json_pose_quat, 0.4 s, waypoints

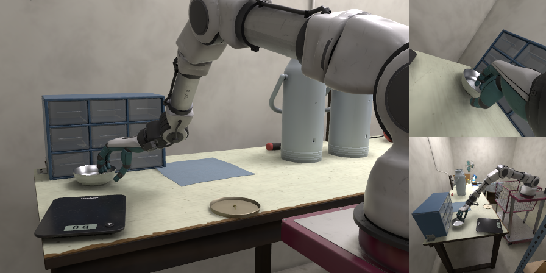R 477 -907 35, 30 -29 -91, 66 -62 42, 32, tips 15 23 125, 21 71 125, 4 70 125, -12 71 122. Camera 684 160 326, -42 -89 -17, -91 42 0
{"arm": {"position": [0.477, -0.907, 0.035], "rotation": [0.198, 0.897, 0.386, 0.084], "gripper": 0.032, "thumb": [0.015, 0.023, 0.125], "index": [0.021, 0.071, 0.125], "middle": [0.004, 0.070, 0.125], "ring": [-0.012, 0.071, 0.122]}}

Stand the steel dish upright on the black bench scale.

{"arm": {"position": [0.481, -0.911, 0.027], "rotation": [0.199, 0.897, 0.386, 0.084], "gripper": 0.024, "thumb": [0.015, 0.027, 0.124], "index": [0.021, 0.067, 0.125], "middle": [0.004, 0.066, 0.125], "ring": [-0.012, 0.068, 0.122]}}
